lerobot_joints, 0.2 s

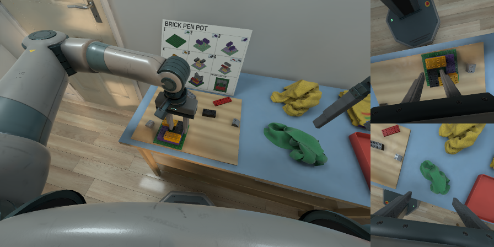R joints 99 83 -75 134 108 -106 54, 369 -419 237, 0 0 -100, 0 -100 0, 128. L joints 86 25 -93 129 84 -89 91, 425 53 71, 0 0 -100, 23 97 0, 48. Torso joints 615. Camera 125 3 567, 55 4 -84, 7 -100 0
{"right_j1.pos": 99.5, "right_j2.pos": 82.5, "right_j3.pos": -75.0, "right_j4.pos": 134.1, "right_j5.pos": 108.3, "right_j6.pos": -106.4, "right_j7.pos": 54.5, "right_grip.pos": 100, "left_j1.pos": 86.2, "left_j2.pos": 24.7, "left_j3.pos": -92.8, "left_j4.pos": 128.7, "left_j5.pos": 84.3, "left_j6.pos": -88.6, "left_j7.pos": 90.8, "left_grip.pos": 38, "t1.pos": 614.6}

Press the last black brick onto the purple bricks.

{"right_j1.pos": 99.4, "right_j2.pos": 82.5, "right_j3.pos": -75.0, "right_j4.pos": 134.1, "right_j5.pos": 108.3, "right_j6.pos": -106.4, "right_j7.pos": 54.4, "right_grip.pos": 100, "left_j1.pos": 89.4, "left_j2.pos": 22.2, "left_j3.pos": -90.3, "left_j4.pos": 123.9, "left_j5.pos": 89.1, "left_j6.pos": -89.7, "left_j7.pos": 74.7, "left_grip.pos": 38, "t1.pos": 614.5}
